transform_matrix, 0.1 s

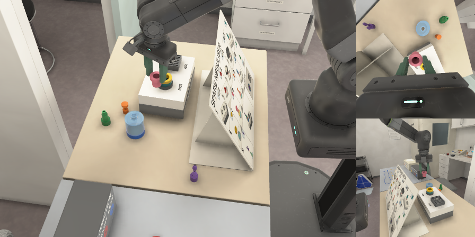R 588 -17 1018, 0 0 -100, 83 -56 0, 37. Base. Camera 511 755 1737, 1 -65 -76, -100 -3 1
matrix: 0.562 0.827 -0.002 0.588 0.827 -0.562 0.003 -0.017 0.002 -0.003 -1.000 1.018; gripper: 0.037
base: 0.000 0.000 0.000

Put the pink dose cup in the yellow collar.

matrix: 0.569 0.822 -0.003 0.581 0.822 -0.569 0.004 -0.074 0.001 -0.004 -1.000 1.003; gripper: 0.035
